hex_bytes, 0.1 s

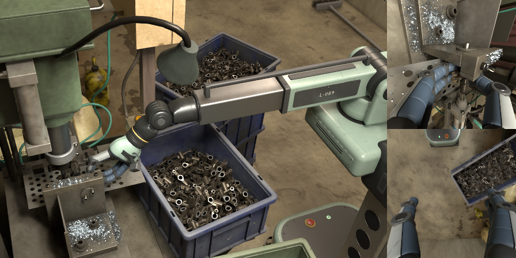R 425 691 1664, 0 100 1, -93 0 -37, 126, tips 0 -75 146, 12 74 147, -12 74 147. L -205 960 864, -64 71 -29, -66 -70 -26, 13, tips 0 34 145, 12 5 145, -12 3 145. Camera 1078, 4 66 75, 100 -5 0

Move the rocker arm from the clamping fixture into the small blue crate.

8008008008008008000008008008008008008008008008007FC8037F3800800800FFA8007EC7FE8008107FA800800800
